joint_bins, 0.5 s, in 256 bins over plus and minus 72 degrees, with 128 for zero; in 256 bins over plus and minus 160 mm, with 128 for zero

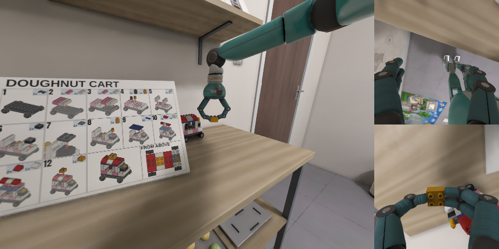R joints 85 97 -80 88 103 -77 -39, 454 -518 114, -1 0 -100, 66 75 -1, 26, tips 0 -23 129, 12 20 130, -12 20 130. L joints 102 96 -69 128 108 -90 147, 366 292 221, 1 1 -100, 0 -100 -1, 126, tips 0 75 145, 12 -74 147, -12 -74 147. Torso joints 447. Base. Head -46 15. Camera 170 -67 237, 67 -69 -27, -72 -70 0

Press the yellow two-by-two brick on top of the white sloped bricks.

141 88 134 72 120 109 68 23 128 128 128 128 128 128 128 128 128 128 128 128 128 128 128 128 255 128 128 128 128 128 128 128 128 128 128 128 128 128 128 128
